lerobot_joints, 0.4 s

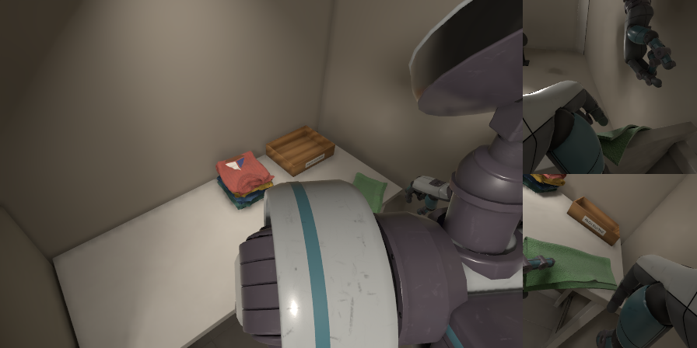R joints 3 42 -4 121 35 -54 -1, 553 -323 850, 20 -4 -98, 90 39 17, 16, tips 21 33 154, 23 84 155, 9 54 93. L joints 40 8 -97 66 -95 -91 126, 543 -167 753, 98 -16 -12, -12 2 -99, 62, tips 21 -2 153, 21 -114 155, 9 -54 93. Torso joints 539. Base. Camera -158 256 1701, 73 -4 -68, -7 -100 -2
{"right_j1.pos": 3.0, "right_j2.pos": 41.8, "right_j3.pos": -3.5, "right_j4.pos": 121.0, "right_j5.pos": 35.0, "right_j6.pos": -54.0, "right_j7.pos": -0.8, "right_grip.pos": 14, "right_thumb_x.pos": 21.5, "right_thumb_y.pos": 32.5, "right_thumb_z.pos": 153.6, "right_index_x.pos": 22.9, "right_index_y.pos": 84.4, "right_index_z.pos": 155.0, "right_middle_x.pos": 8.5, "right_middle_y.pos": 54.0, "right_middle_z.pos": 93.0, "left_j1.pos": 40.1, "left_j2.pos": 8.4, "left_j3.pos": -96.8, "left_j4.pos": 66.4, "left_j5.pos": -94.9, "left_j6.pos": -91.0, "left_j7.pos": 126.0, "left_grip.pos": 52, "left_thumb_x.pos": 21.0, "left_thumb_y.pos": -2.0, "left_thumb_z.pos": 153.1, "left_index_x.pos": 21.4, "left_index_y.pos": -113.6, "left_index_z.pos": 154.9, "left_middle_x.pos": 8.7, "left_middle_y.pos": -54.2, "left_middle_z.pos": 92.7, "t1.pos": 539.5, "forward.pos": 0.0, "left.pos": 0.0, "turn_left.pos": 0.0}

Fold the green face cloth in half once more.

{"right_j1.pos": 3.0, "right_j2.pos": 41.9, "right_j3.pos": -3.5, "right_j4.pos": 121.0, "right_j5.pos": 35.1, "right_j6.pos": -54.0, "right_j7.pos": -0.8, "right_grip.pos": 14, "right_thumb_x.pos": 21.7, "right_thumb_y.pos": 32.5, "right_thumb_z.pos": 153.7, "right_index_x.pos": 23.5, "right_index_y.pos": 85.3, "right_index_z.pos": 155.5, "right_middle_x.pos": 8.5, "right_middle_y.pos": 54.0, "right_middle_z.pos": 93.1, "left_j1.pos": 40.4, "left_j2.pos": 8.2, "left_j3.pos": -96.5, "left_j4.pos": 65.8, "left_j5.pos": -94.6, "left_j6.pos": -90.5, "left_j7.pos": 126.5, "left_grip.pos": 52, "left_thumb_x.pos": 21.0, "left_thumb_y.pos": -1.8, "left_thumb_z.pos": 153.0, "left_index_x.pos": 21.4, "left_index_y.pos": -113.9, "left_index_z.pos": 154.9, "left_middle_x.pos": 8.7, "left_middle_y.pos": -54.2, "left_middle_z.pos": 92.9, "t1.pos": 539.5, "forward.pos": -0.1, "left.pos": 0.0, "turn_left.pos": 0.0}
